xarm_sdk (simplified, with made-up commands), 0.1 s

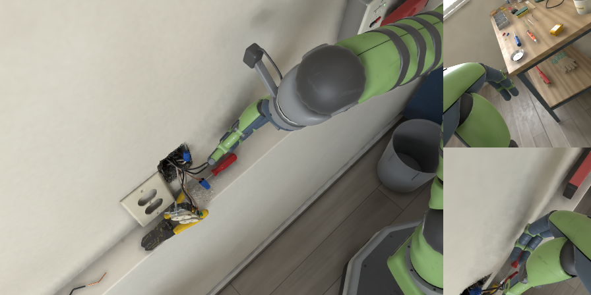R 367 -609 117, 72 -24 -65, -69 -34 -64, 50, tips 15 8 146, 23 74 143, 6 74 144. L 518 -54 126, 0 0 -100, -100 0 0, 118, tips 15 27 141, 23 -110 144, 6 -110 144. Camera 528 -375 688, -25 -37 -89, -75 66 -6
right.set_servo_cartesian([367.0, -608.9, 117.2, -135.7, -24.1, -85.7])
right.set_gripper_position(362)
right.move_thumb(15.1, 8.5, 146.5)
right.move_index(23.0, 73.8, 143.2)
right.move_middle(6.1, 73.8, 143.7)
left.set_servo_cartesian([518.0, -53.6, 125.9, 179.9, 0.1, -90.0])
left.set_gripper_position(850)
left.move_thumb(15.1, 27.5, 140.9)
left.move_index(23.1, -110.2, 143.8)
left.move_middle(6.1, -110.3, 143.7)

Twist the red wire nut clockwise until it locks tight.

right.set_servo_cartesian([359.8, -607.3, 120.0, -135.7, -24.2, -85.7])
right.set_gripper_position(363)
right.move_thumb(15.1, 8.9, 146.4)
right.move_index(22.5, 74.2, 143.3)
right.move_middle(6.0, 73.4, 143.7)
left.set_servo_cartesian([518.0, -53.3, 125.9, 179.9, 0.0, -90.0])
